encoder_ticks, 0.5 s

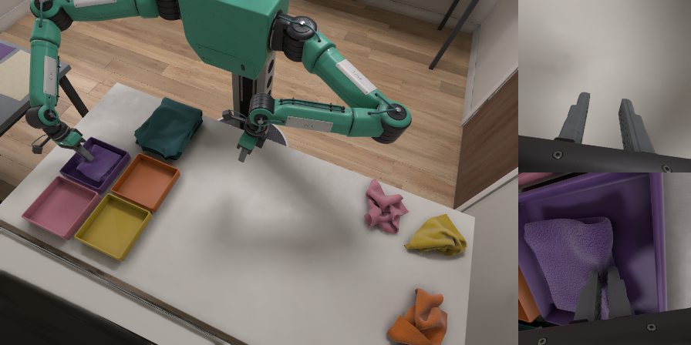R joints 89 56 -114 84 -61 57 -166, 620 -351 37, 0 42 -91, 0 -91 -42, 8. L joints 80 63 -79 135 81 -81 -18, 442 219 183, 18 -18 -97, -98 -3 -17, 33. Torso joints 610. Base. Camera 959 462 1049, -47 -17 -86, -40 91 4
3063,2691,755,3002,1349,2693,163,8,2959,2770,1144,3588,2975,1125,1845,33,610,0,0,2048

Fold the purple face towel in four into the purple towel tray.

3084,2685,739,3014,1309,2699,201,23,2959,2771,1144,3588,2975,1125,1845,33,610,0,0,2048
